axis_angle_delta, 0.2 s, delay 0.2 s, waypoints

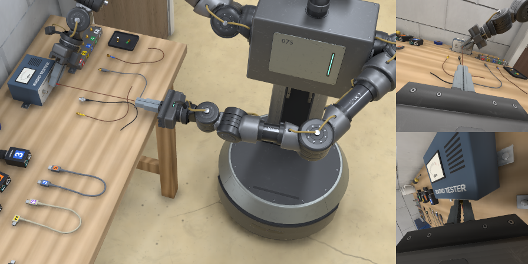R 412 -717 48, 66 -24 -71, -74 -1 -68, 8. L 412 -439 47, 2 -100 -1, -100 -2 -1, 0. Camera 1408 39 1358, -58 -17 -80, -29 96 0

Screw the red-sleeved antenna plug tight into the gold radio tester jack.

right position: 0.0 0.1 0.0; rotation: -0.01 1.00 -0.03 15.8; gripper: 1.5
left position: 0.1 0.1 0.0; rotation: -0.89 0.45 0.09 0.5; gripper: 0.3
